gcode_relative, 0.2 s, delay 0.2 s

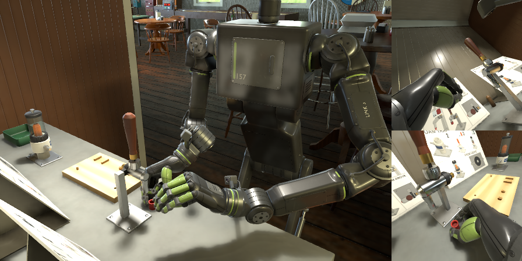R 478 -118 869, 67 24 -71, 33 -94 -1, 7, tips 15 31 124, 15 61 125, 7 44 73, -10 40 65, -21 39 59. L 565 -13 970, 65 -69 -32, -22 23 -95, 0, tips 15 -41 124, 21 -51 125, 4 -50 125, -12 -51 122, -28 -53 109. Base. Camera 979 357 1393, -76 -50 -42, -54 84 -2

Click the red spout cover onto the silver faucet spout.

T1 G91 G1 X0.0 Y0.0 Z0.0 A0.0 B0.0 C0.0 S0.0
T1 M100 (index) 0.0 -1.2 0.2
T1 M100 (middle) 0.1 0.1 -1.8
T1 M100 (ring) 0.0 0.0 -1.9
T1 M100 (little) 0.6 0.5 -1.8
